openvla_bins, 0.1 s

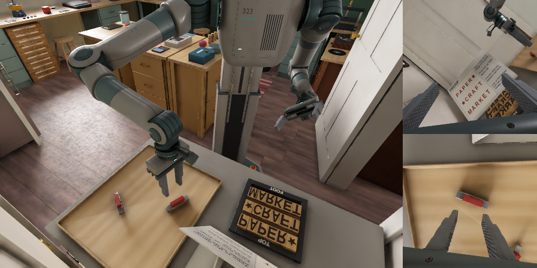R -98 177 708, -2 75 66, -67 48 -57, 49. L 342 -43 772, -54 43 -72, -68 28 68, 128. Base. Camera 1530, 2 -75 -66

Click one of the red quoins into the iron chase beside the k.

106 132 129 128 132 131 97 128 128 128 128 128 128 255 128 128 128
